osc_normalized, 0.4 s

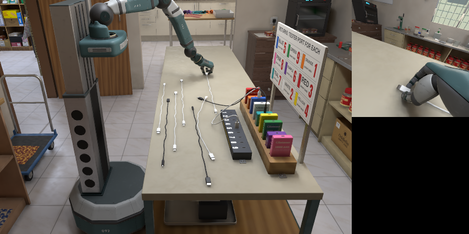R 619 377 15, 0 46 -89, 100 0 0, 4, tips 16 32 124, 16 60 125, 7 44 68. Base. Camera 452 -1497 639, -2 89 -45, 100 2 -1

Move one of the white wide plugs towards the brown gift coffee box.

[0.000, 0.000, 0.000, 0.000, 0.000, 0.000, 0.86, -0.001, -0.040, 0.006, -0.009, 0.041, 0.008, 0.000, 0.000, 0.000, 0.000, 0.000, 0.000]
